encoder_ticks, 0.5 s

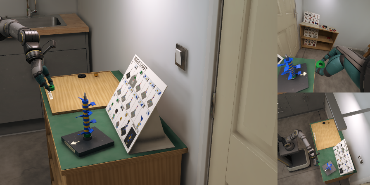R joints -12 52 -87 87 44 44 56, 429 -421 244, 45 -21 -87, -44 -90 0, 13, tips 13 19 104, 13 54 106, 6 37 56. Torso joints 505. Base. Camera 314 -1770 760, 30 87 -38, 94 -33 0
1909,2645,1056,3043,2546,2549,2680,13,13,19,104,13,54,106,6,37,56,505,0,0,2048

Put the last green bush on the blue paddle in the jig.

1997,2651,1096,2979,2556,2551,2671,0,14,25,103,14,48,104,6,36,56,505,0,0,2048
